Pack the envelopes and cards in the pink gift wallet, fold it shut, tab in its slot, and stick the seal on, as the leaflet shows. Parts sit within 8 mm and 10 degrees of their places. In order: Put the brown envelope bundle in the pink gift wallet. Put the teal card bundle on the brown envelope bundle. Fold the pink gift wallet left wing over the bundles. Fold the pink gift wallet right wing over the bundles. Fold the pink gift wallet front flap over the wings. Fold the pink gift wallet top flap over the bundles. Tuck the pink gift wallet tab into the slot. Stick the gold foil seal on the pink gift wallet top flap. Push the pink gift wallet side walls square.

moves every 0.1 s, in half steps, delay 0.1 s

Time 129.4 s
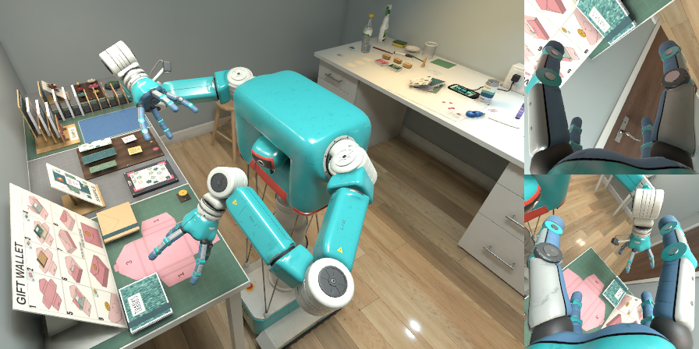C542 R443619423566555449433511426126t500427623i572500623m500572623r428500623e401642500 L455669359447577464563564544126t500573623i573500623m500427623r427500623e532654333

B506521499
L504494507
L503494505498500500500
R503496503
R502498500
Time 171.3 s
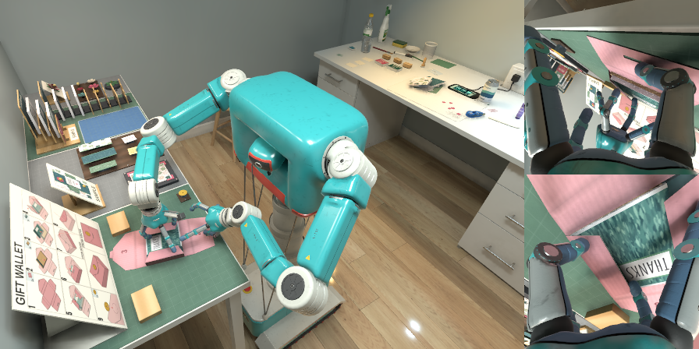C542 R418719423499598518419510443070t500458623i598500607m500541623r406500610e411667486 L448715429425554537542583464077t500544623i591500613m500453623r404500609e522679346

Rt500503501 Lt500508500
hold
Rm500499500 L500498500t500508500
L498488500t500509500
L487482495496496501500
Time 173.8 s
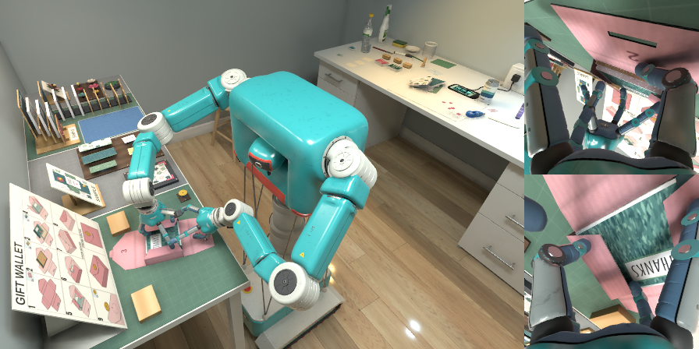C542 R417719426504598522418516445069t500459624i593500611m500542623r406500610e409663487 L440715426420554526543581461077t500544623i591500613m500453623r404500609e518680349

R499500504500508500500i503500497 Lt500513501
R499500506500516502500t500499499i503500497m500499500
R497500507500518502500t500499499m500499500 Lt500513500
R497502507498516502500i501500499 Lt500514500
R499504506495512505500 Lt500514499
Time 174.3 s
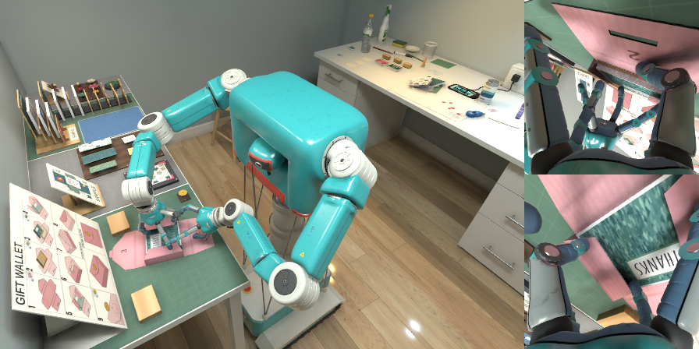C542 R417719427506598521413515454071t500457623i597500607m500542623r405500610e409664488 L440715426420554526542581460078t500545623i591500613m500453623r404500609e518680349

R499506504490506510500
R501506504488502511500t500501501 Lt500514499
R500506502490500510500 Lt500514499
R502504498t500502501
R498502492498500502500i499500501m500501501 Lt500514499
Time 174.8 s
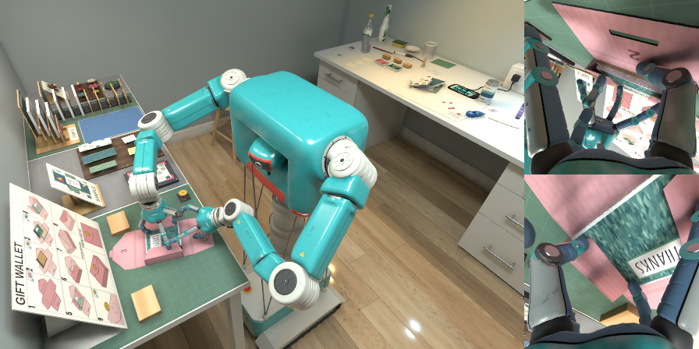C542 R417720427499599513411505454070t500457623i597500607m500540623r405500610e407665492 L440715426420554526542581460079t500546623i591500613m500453623r404500609e518680349

R484498485500492502500
R467496481501484504500i499500502m500503501
R453498480501478504500t500501500
R446498477499476504500i498500502m500501500 Lt500514500
R444498478498478502500i499500500
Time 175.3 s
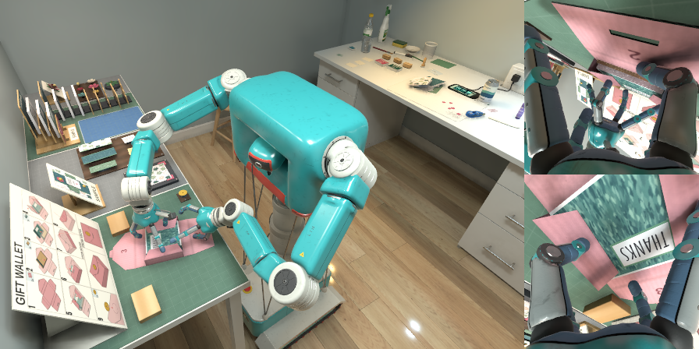C542 R407720422495599512419503442071t500458624i596500609m500542624r405500610e408662488 L440715426420554526542582460079t500546623i591500613m500453623r404500609e518680349

R448498479500482502500i499500500
R468498486500490502500t500501499i501500499
Rt500501499
R498500500
Ri503500498
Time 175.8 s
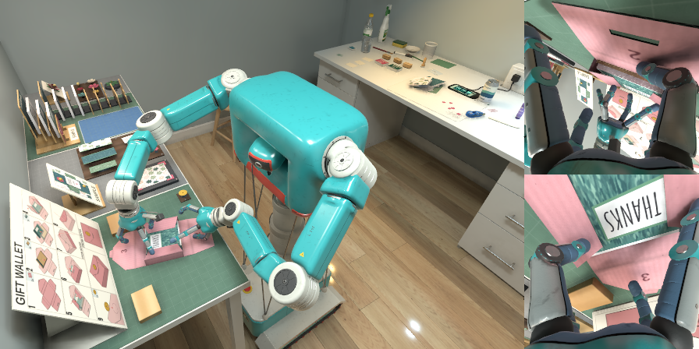C542 R400720419493599512424503435070t500459623i595500610m500542624r405500610e409660485 L440714426420554526542582460079t500546623i591500613m500453623r404500609e518680349

hold
hold
Ri500500499
Rt500500501i499500501 Lt500513500
hold
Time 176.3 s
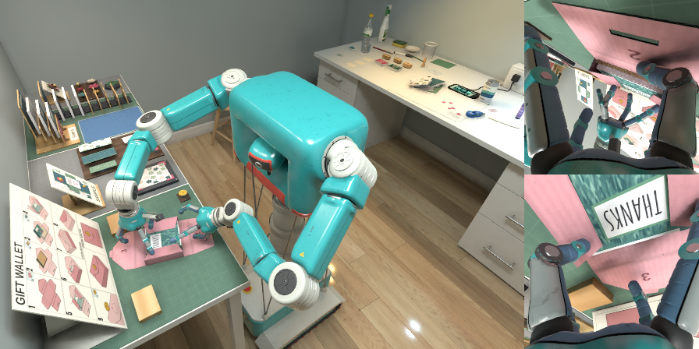C542 R400720419493599512424503435070t500459623i597500607m500542624r405500610e409661485 L440714426420554526542582460079t500546623i591500613m500453623r404500609e518680349

Ri501500500 L506498501500512498500e499478486
Ri499500501 L511488504502526498500
Ri498500502 L519486514502534498500
Ri500500501 L528494525502534498500t500508499
Ri500500501 L532500532502534498500t500504500
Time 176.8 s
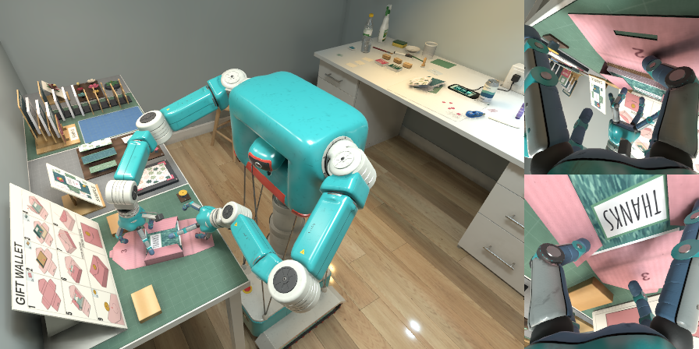C542 R400719419493599512424503435070t500459623i596500608m500542624r405500610e409660485 L444713429428555543534581452088t500554623i591500613m500453623r404500609e517671344

L530502532502534498500t500501500
Rt500499500i499500501 L522508524500524498500t500499500
Ri500500499 L512512516t500499500
Ri500500499 L505510515t500499500
Ri499500500 L502506520t500501500
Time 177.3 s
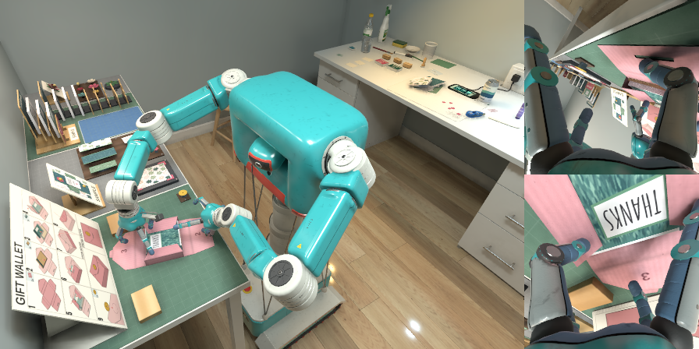C542 R400719419493599512424503435070t500459623i596500609m500542624r405500609e409660485 L448714435437556554526580447081t500548623i591500613m500453623r404500609e515667344

R504500499500494500500i501500499 L501504524t500502500
R508500498500488500500 L502502526
R510500500500486500500 L503502530
R512500499500486502500 L503502534
R512500499500484502500i503500497 L503500532e486514519
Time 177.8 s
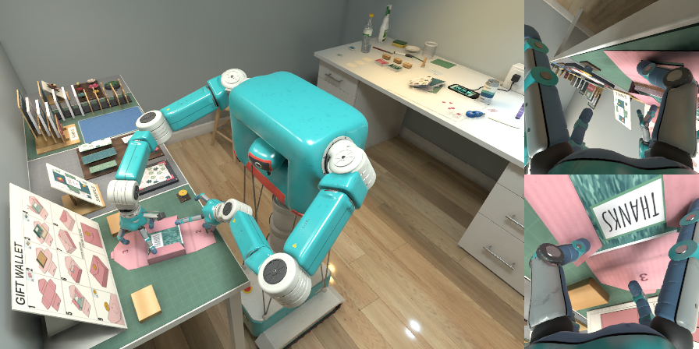C542 R401719419492599511430503429070t500459623i595500610m500542624r405500609e409660485 L448715441437556553526580446080t500546623i591500613m500453623r404500609e512670348

R512500499500484500500i503500497 L503500532504500499500t500503501e485512518
R508500500500490500500 L502492520
Ri503500496 L505482505
L515478486505496493500t500501500
Ri503500496 L528484469509494486500t500498500
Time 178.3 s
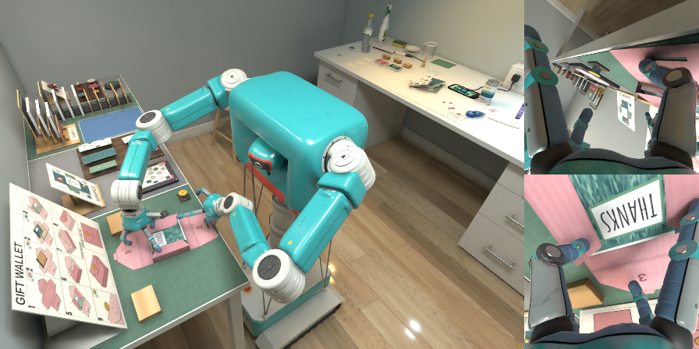C542 R402720418492599510435503424071t500458623i595500610m500542624r405500609e409660485 L450712443438557554529580448082t500549624i591500613m500453623r404500609e510669349

Ri503500496 L533490462512492481500
Ri504500495 L534494460512490479500
Ri504500495 L534494460510492479500
Ri504500495 L535494462510492481500
Rt500499500i504500495 L523496474508494488500
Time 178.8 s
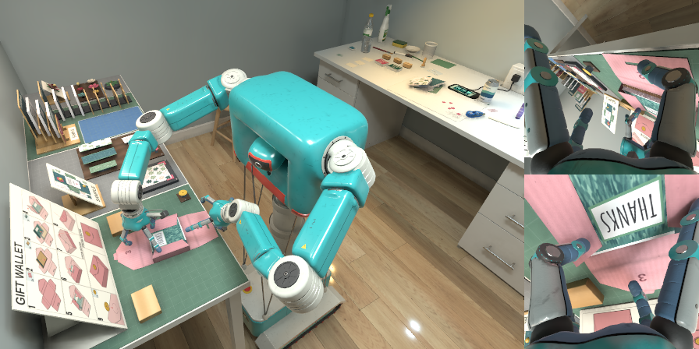C542 R403720418491599510435503424071t500458623i595500609m500542624r404500609e409660485 L459711432444562555547578459080t500547624i591500613m500453623r404500609e520662340

Ri504500494
Ri505500493 L502498500
Ri506500492r499500499
Ri506500492
Ri505500493
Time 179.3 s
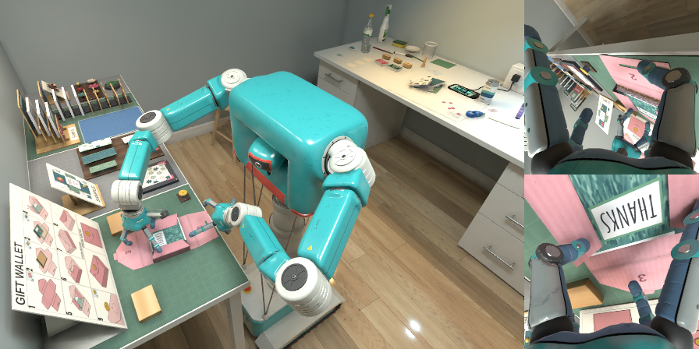C542 R403720418491599511436503424071t500458623i598500607m500542624r405500609e409660485 L460711431445562556549578461080t500547624i591500613m500453623r404500609e521661339

Ri505500492
Rt500499500i505500492 L502498502
Ri505500492
Ri504500493
Ri504500494 L500498502
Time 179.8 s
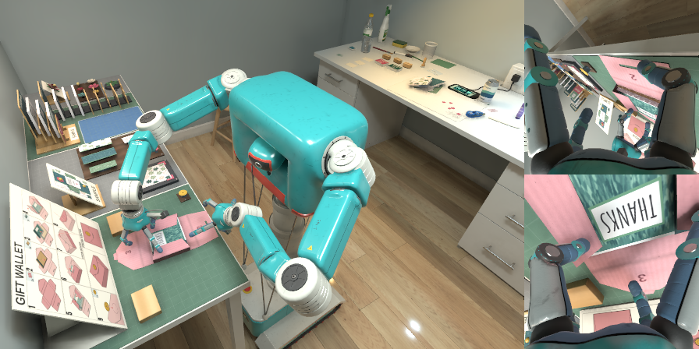C542 R403720418491599511436503424071t500458623i602500603m500542624r405500610e409660485 L460711431445562556549578461080t500547624i591500613m500453623r404500609e521662339

Ri503500495
Ri502500495
Ri502500496
R501498504i502500496 L498508498498502498500
R501498506i501500497 L495522497498504498500
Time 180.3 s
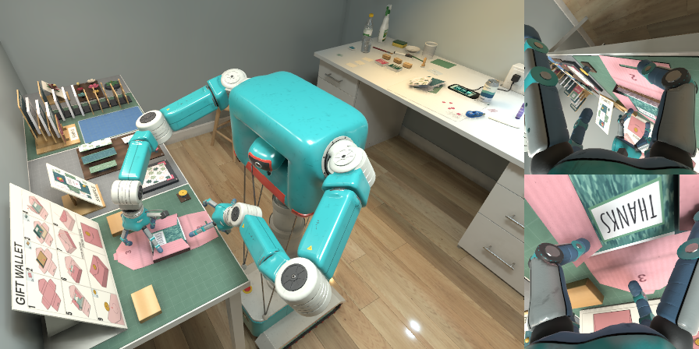C542 R403720419491599511436503424071t500458623i602500602m500542624r405500610e409660485 L459712431446563556549577460080t500547624i591500613m500453623r404500609e521661339

R499498506i501500497 L493524497
R499498506i501500497 L493516497500502500500
Ri501500497 L491506496
Ri501500497 L486504493
Ri502500496 L488502492t500503500
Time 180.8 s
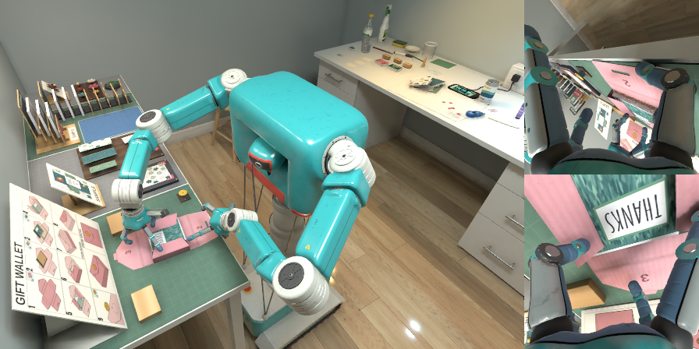C542 R402719420491599511436503424071t500458623i601500604m500542624r405500610e408660486 L457716430447563557549577459077t500544623i591500613m500453623r404500609e519661339

Ri502500496 L491500496
Ri502500496 L493496497t500504500
Ri502500496 L495492497t500505500
Ri502500496 L495486497
Ri502500496 L497484497
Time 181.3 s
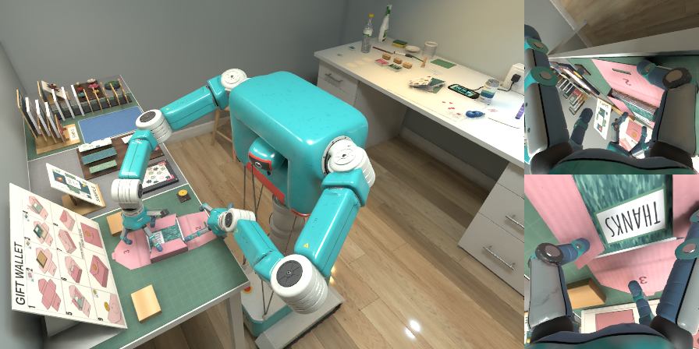C542 R402719420492599511436503424071t500458623i600500604m500542624r405500610e408660486 L456714430447564556549577459082t500549623i591500613m500453623r404500609e519660339

Ri502500495 L497480497
Ri503500495 L495474497
Ri503500495 L491470498t500499500
Ri503500495 L489470498t500497500
Rt500500501i502500495 L489470496
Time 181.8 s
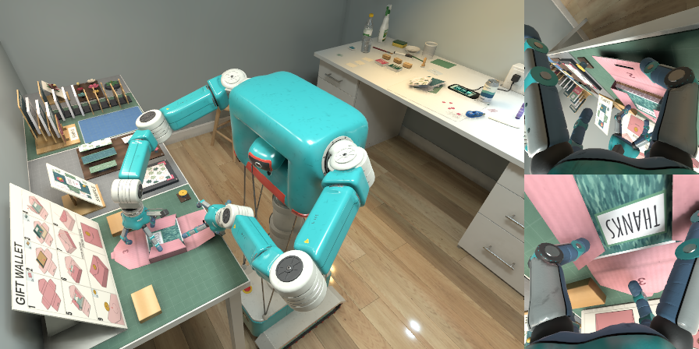C542 R402719420491599511436503424071t500458623i601500604m500542624r405500610e408660486 L455708429447564556549577459083t500550623i591500613m500453623r404500609e518654339

Ri502500495 L489472494t500496500e491464498
Ri502500496 L487474495t500496500
Ri502500496 L484476493t500496500
Rt500499500i502500496 L484480493t500498500
R500500502i502500496 L486482493t500500501
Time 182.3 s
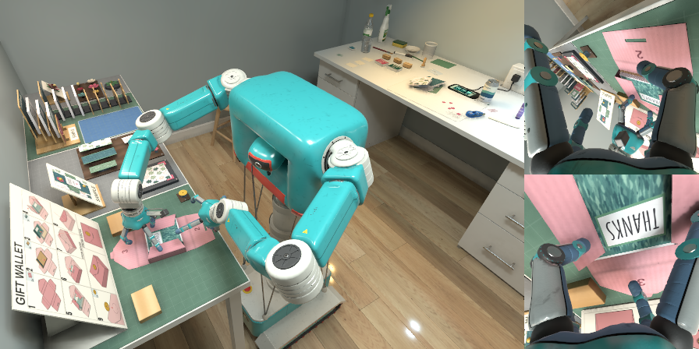C542 R402719419492599511436503424070t500459624i601500604m500542624r405500610e408660486 L451702427447563556549577459079t500546623i592500613m500453623r404500609e515646339

Ri502500496 L500492500t500501500
Ri502500496 L519506510
Ri502500496 L530518516
Ri502500496 L532522515
Rt500499500i502500496 L528524514
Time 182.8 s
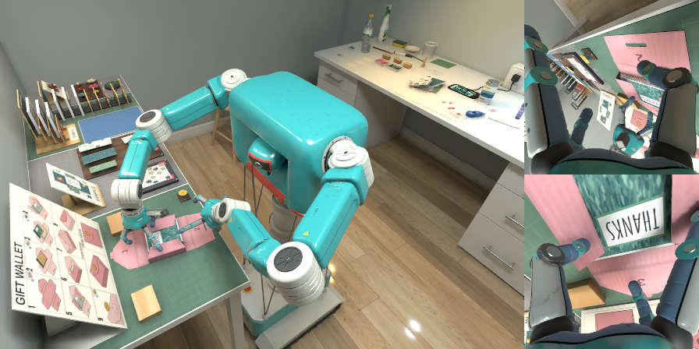C542 R402719420492599511436503424070t500459623i601500604m500542624r405500610e408660486 L455705429447563556549577459080t500547623i592500613m500453623r404500609e517651338

Ri502500496 L525528513
Rt500499499i502500496 L516532509
Ri502500496 L505536503
Ri502500496 L500526500
Rt500499500i502500496
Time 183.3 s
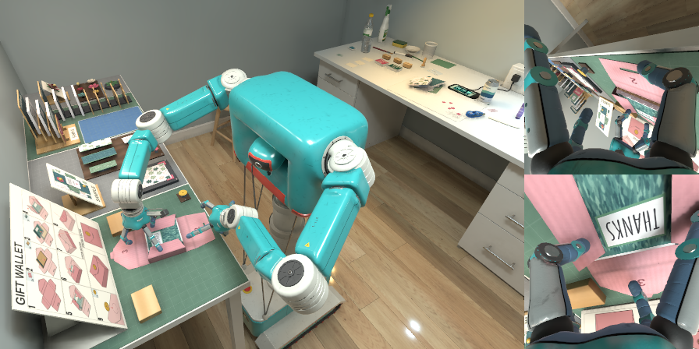C542 R402720420492599511436503424071t500458622i601500604m500542624r405500610e408661486 L458713430447563556548577459080t500547623i592500613m500453623r404500609e519660339

Ri502500496
Ri502500496
Rt500499501i502500496 L500498502
Ri502500496 L487498515494500510500
Ri502500496 L466498532488498521500
Ri502500496 L455496545486496528500
Ri502500496 L453496547484496530500e466554549
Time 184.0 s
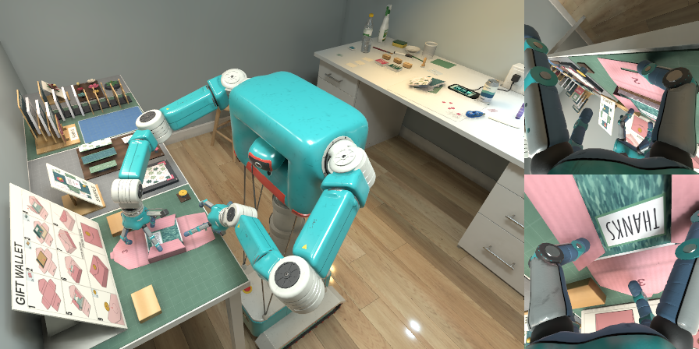C542 R402719420492599511436503424071t500458623i601500604m500542624r405500610e408660486 L453714435440561552541579455080t500547623i592500613m500453623r404500609e515668345

Ri502500496 L467502534488498521500
Ri502500496 L485510518
Ri502500496 L496510511498500502500
Ri502500496 L497504515
R502500502500498500500i502500496 L501500522
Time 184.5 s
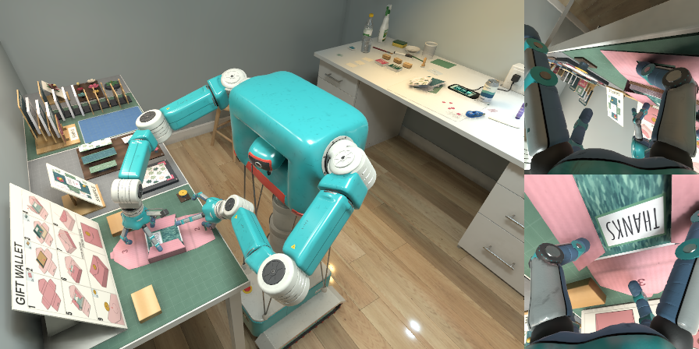C542 R402719420491599511436503424071t500458623i601500604m500542624r405500610e408660486 L446715441432556548531581450078t500545623i592500613m500453623r404500609e511674351

R507500505500496500500i502500496 L508500525
R511500506500494502500i502500496 L512500528t500503501
R511500506498494502500i502500496 L514500528
R509500504498494500500t500500501i502500496 L515500530
R509500504500494500500t500501500i502500496 L515500530t500504500
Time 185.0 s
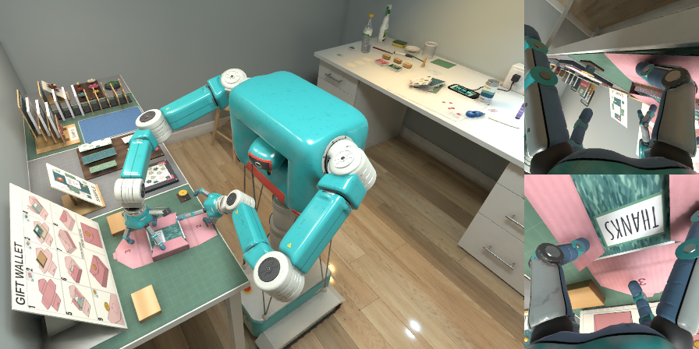C542 R404719420491599510439502421072t500457623i601500604m500542624r405500610e408661488 L447715447432556547531580449078t500545623i592500613m500453623r404500609e509677355

R507500505i502500496 L515492523
Ri502500496 L517482511
Ri502500496 L527482492503502495500
Rt500501500i502500496 L546494478504504491500t500499500
Rt500502500i502500496 L555506472506506489500
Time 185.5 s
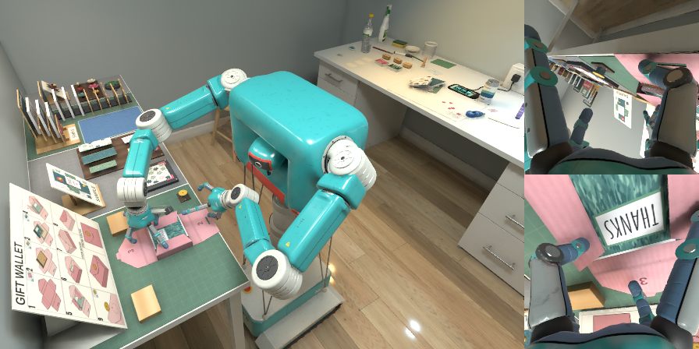C542 R405720421491599510441503419071t500458623i601500604m500542624r405500610e408661488 L453712448434557549532580450082t500549623i592500613m500453623r404500609e511677353

Ri502500496 L550514468506508489500t500498500e536478457
Ri502500496 L537520465506510489500e530470461
Ri502500496 L524522462505508487500e529470465
Ri502500496 L514516472502506491500
Ri502500496
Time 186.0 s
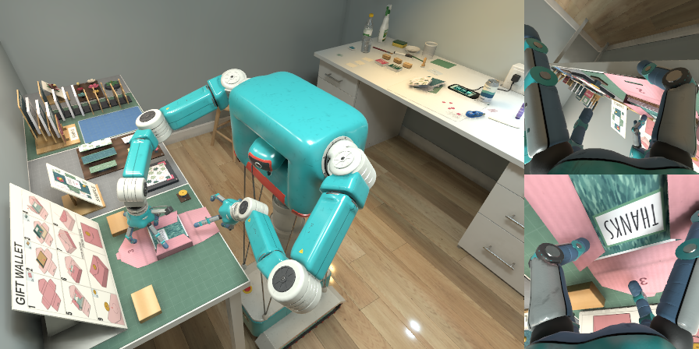C542 R405720421491599510441503420071t500458623i601500604m500542624r405500610e408661488 L463718439444561556538579451080t500547623i592500613m500453623r404500609e519671343

Ri502500496 L502500500
Ri502500496
Ri502500496
Ri502500496 L501492504498504502500
Ri502500496 L499482506495510507500
Ri502500496 L500476508492514512500
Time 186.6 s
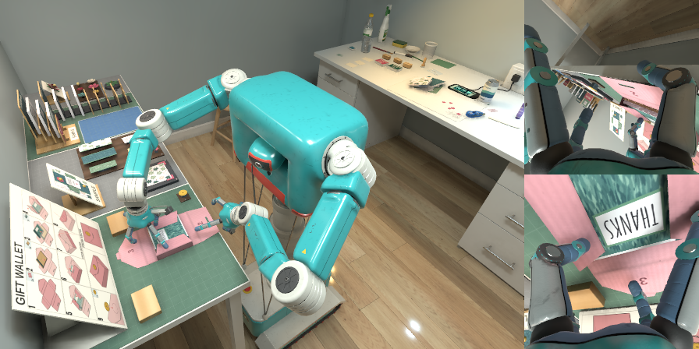C542 R405720421491599510441503420070t500458623i601500604m500542624r405500610e408661488 L464717439445561557536579449080t500547623i592500613m500453623r404500609e518669343

Ri502500496 L500474508492516512500
Ri502500496 L484482512492516512500
Rt500501499i502500496 L463492516492514512500
Ri502500496 L451498519492514512500
Ri502500496 L447500518492514512500
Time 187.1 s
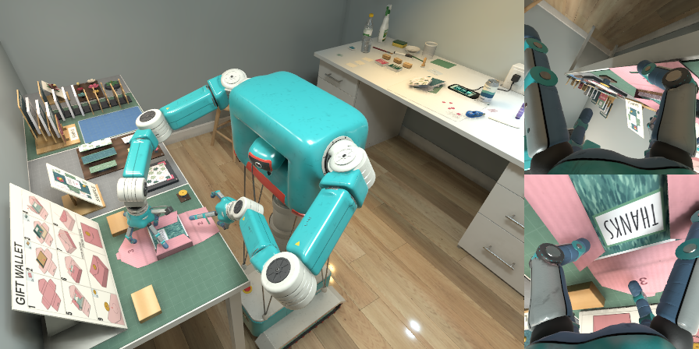C542 R405720421491599510441503420070t500459623i601500604m500542624r405500610e408661488 L458713442446559560519578440080t500547623i592500613m500453623r404500609e510662346

Ri502500496 L462506514493510508500
Ri502500496 L484512510
Rt500500501i502500496 L499510504
Ri502500496 L505504503500500500500
R502498502i502500496 L509502504
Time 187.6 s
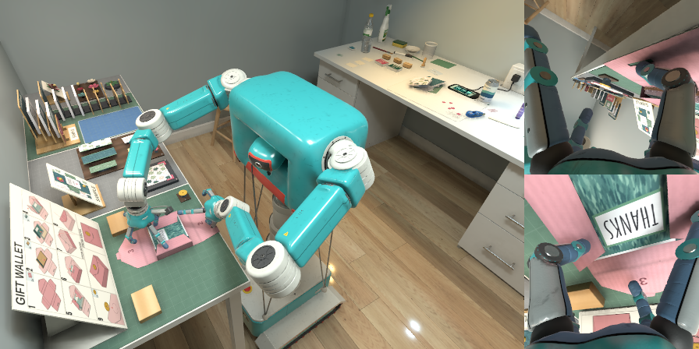C542 R405720421491599510441503419070t500459623i601500604m500542624r405500610e408661488 L452715445447559561512576436077t500544623i592500613m500453623r404500609e506661349

R505498503i502500496 L514502507t500503500
R507498505i502500496 L516500507t500504500
R507500505t500499500i502500496 L519500510t500505500
Ri502500496 L514498509
Ri502500496 L512498508t500505500
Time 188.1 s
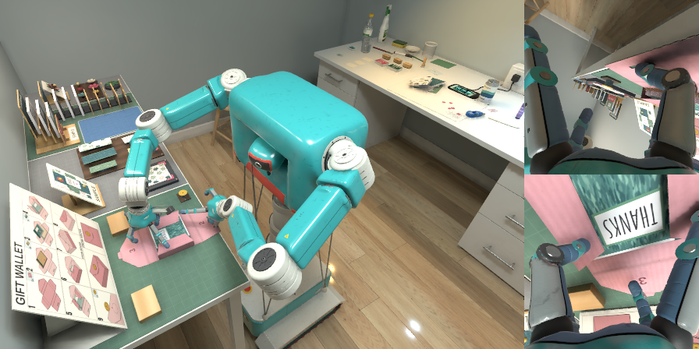C542 R406720421491599510441503419071t500458623i601500604m500542624r405500610e408661489 L454716446447559561511576436078t500545623i592500612m500453623r404500609e507663349

Ri502500496 L511490504t500505500
R500498502i502500496 L515480501t500505500
Ri501500497 L521482495505494493500
Ri501500497 L531492491508486488500t500501500
Ri501500497 L533504484511482485500t500498500
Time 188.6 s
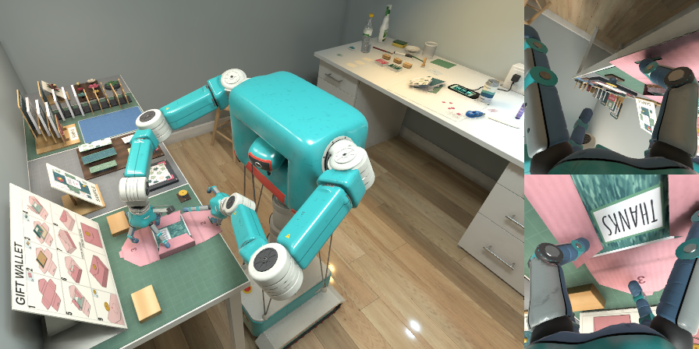C542 R406720422491599510441503419071t500458623i601500604m500542624r405500610e408661489 L457713446447560561515577438083t500550623i592500612m500453623r404500609e510664347

Ri502500496 L531512481511480485500t500497500e537526484
Ri502500496 L524518478511480483500e534524486
Ri502500496e498494500 L517522476511482483500
Rt500501501i502500496 L508518480506488490500
Ri502500496 L502506491501494496500
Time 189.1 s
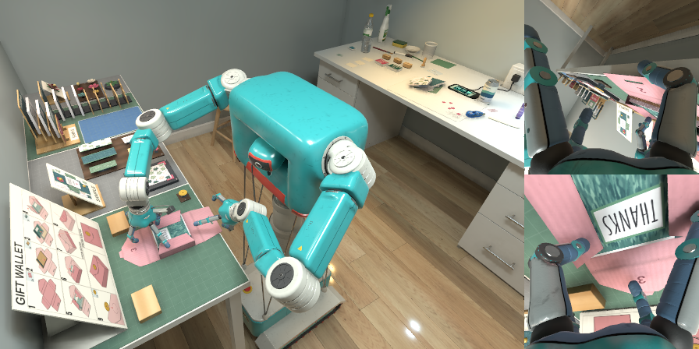C542 R406719422491599510441503419071t500458623i601500604m500542624r405500610e407660489 L464718440446561557536579450081t500547623i592500612m500453623r404500609e519670343

Ri502500496
Rt500501500i502500496
Ri502500496
Ri502500496 L498498498502496502500
R498502502497502503500i502500496 L490500490504484501500
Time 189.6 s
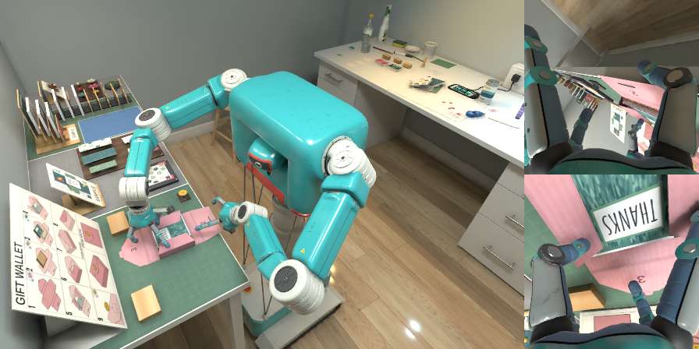C542 R406719421491599510441503419070t500459624i601500604m500542624r405500610e407660489 L464718439445562556538578451080t500547623i592500612m500453623r404500609e519671343

R497504505493504504500t500501499i502500496 L484502483505474503500
R497506507493506504500i502500496 L484500485505470503500
R495508507495504503500i502500496 L488496490503474503500
R497508505497502503500i502500496 L493492495
Rt500500501i502500496 L496486499502500500500
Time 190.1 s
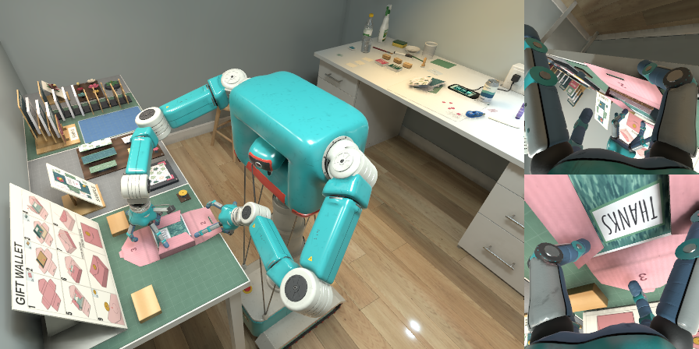C542 R406719422490599506438499421070t500459622i601500604m500542624r405500610e406661491 L460718436433558545545581463080t500547623i592500612m500453623r404500609e525681346

R497508503i502500496 L496484501502514498500
Ri502500496 L496482499502526498500
Ri502500496 L495482497502532500500t500499500
Ri502500496 L489480494500530500500
Rt500499501i502500496 L481482490500526500500
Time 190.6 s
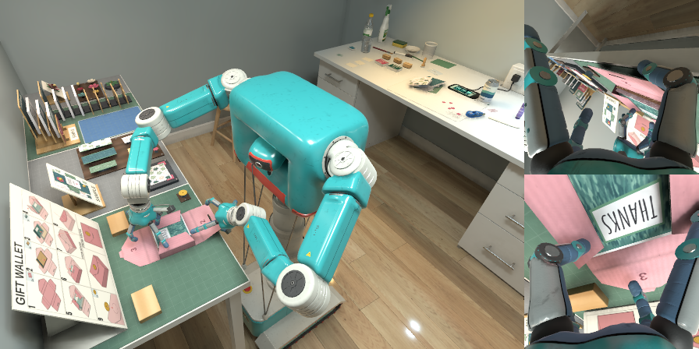C542 R406719422490599506438499422070t500459623i601500604m500542624r405500610e406661491 L459714436443558558539581456080t500547623i592500612m500453623r404500609e519666341

Ri502500496 L472486486502524502500i503500497
Ri502500496 L469490482502522502500
Rt500499502i502500496 L467490481500518502500
Ri502500496 L469484482
Ri502500496 L474476485500504500500t500499501
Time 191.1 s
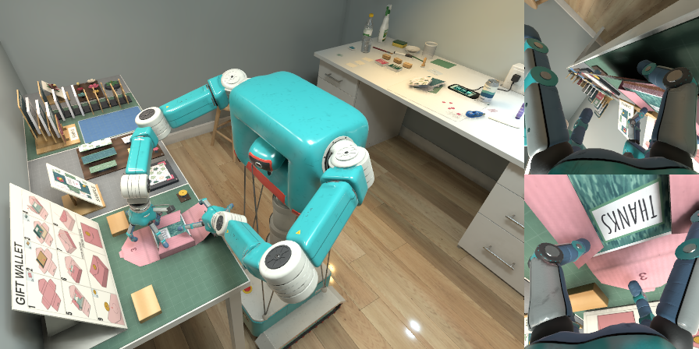C542 R406719422490599506438499422070t500459623i601500604m500542624r405500610e406661491 L452711432455557568528582450080t500547623i591500613m500453623r404500609e511646342

Rt500499501i502500496 L479470488
Ri502500496 L479466490
Ri502500496 L479466490t500499500
Rt500499500i502500496 L479466490499502504500
Ri502500496 L481470488499504513500
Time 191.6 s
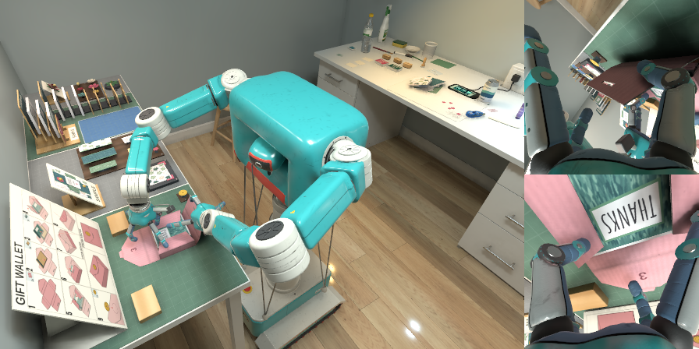C542 R406719422490599507438499422070t500459624i601500604m500542624r405500610e406661491 L446704429455557569528582450080t500547624i591500613m500453623r404500609e507633344

Ri502500496 L481472486498508521500
Ri502500496 L480478484499510525500
Ri502500496 L476484483497510525500t500500499
Ri502500496 L475496481497510523500
Ri502500496 L478508482497510525500
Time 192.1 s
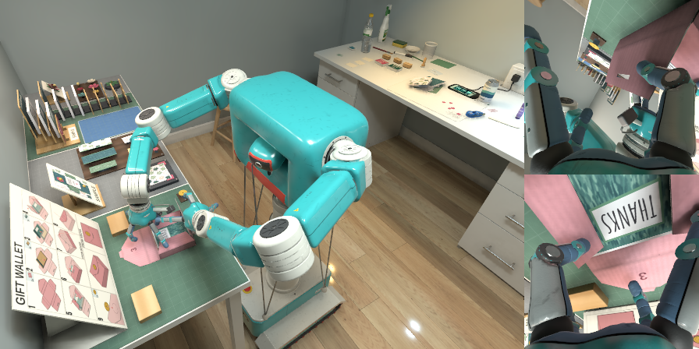C542 R406719422490599506438499422070t500459623i601500604m500542624r405500610e406661491 L441698425450548572507585448079t500546623i591500613m500453623r404500609e510634342

Ri502500496 L487524487499508525500
Ri502500496 L494534489499508525500
Ri502500496 L496540493497510525500
Ri502500496 L497538495498508521500t500503501
Rt500498501i501500498 L495524497501504512500
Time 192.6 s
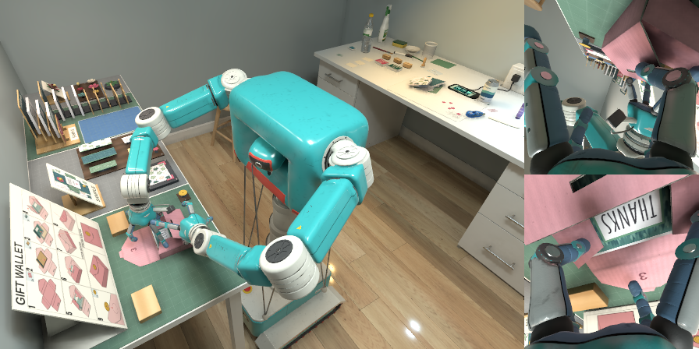C542 R406719422490599506438499422070t500458623i601500604m500542624r405500610e406661491 L438705421447537576483583447078t500544623i591500613m500453623r404500609e514651340

Ri498500502 L493510497t500504501
Ri498500502
Ri499500501
Lt500504500
Ri500500501
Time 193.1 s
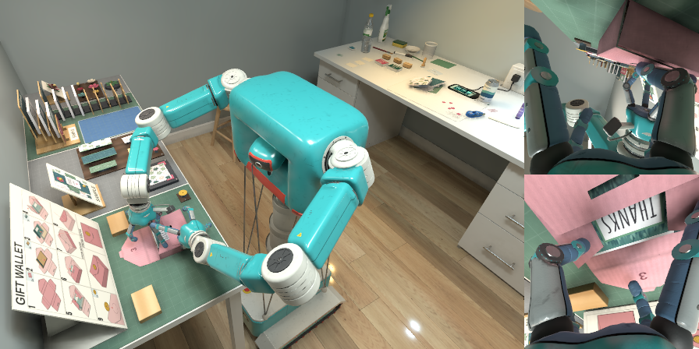C542 R406719422490599506438499422071t500458623i597500608m500542624r405500610e406661491 L437708421446535576479583447079t500545623i591500613m500453623r404500609e514652340

hold
Ri501500499
R497504505i499500501 Lt500504499
R497496505 Lt500505499
R491480506496498501500
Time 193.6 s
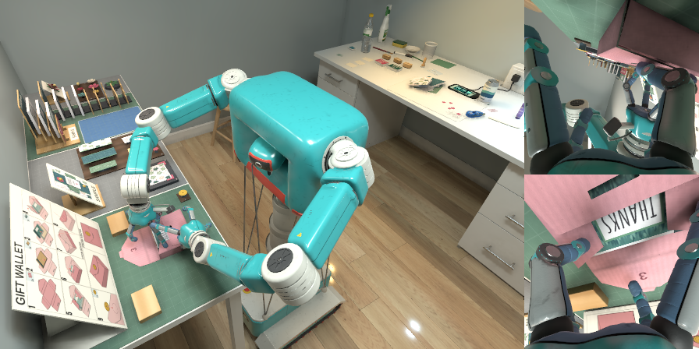C542 R406719422490599507438499422071t500458623i597500607m500542624r405500610e406661491 L437708421446535577480583448079t500546623i591500613m500453623r404500609e514653340

R481462508t500499500
R478454511492490502500
R478456511486476501500t500501499
R478458513480470502500 Lt500505501
R479460515480468502500
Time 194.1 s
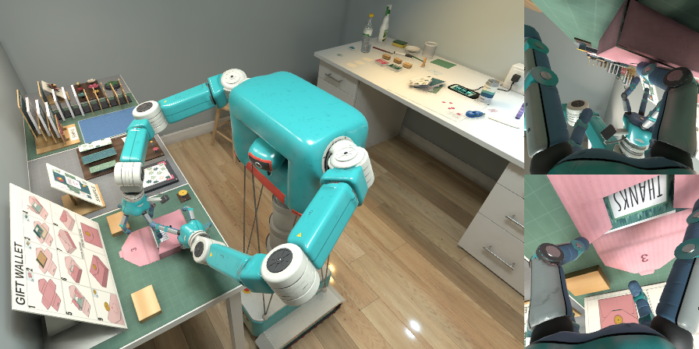C542 R400710424489599497448491415071t500457623i596500609m500542624r405500610e402656500 L436708421446535577480583448079t500546622i591500613m500453623r404500609e514652340

R486470511486476501500t500501500 Lt500506501
R495484503
R500496500498498500500
hold
hold
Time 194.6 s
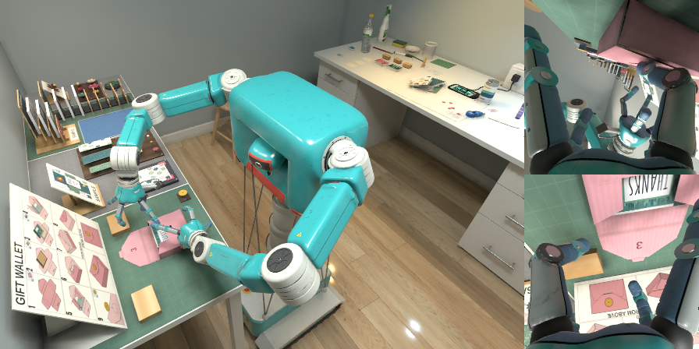C542 R398705426489598487460483410070t500459623i596500609m500542624r405500610e401655506 L437707421446535576480583447079t500546623i591500613m500453623r404500609e514652340

Rt500498501i499500501m500502500r500500499 Lt500506500
Rt500492502i493500506m500510502r506500505
Rt500478502i484500511m500517502r512500509
Rt500475500i479500513m500525500r518500511
Rt500478498i483500510r514500508
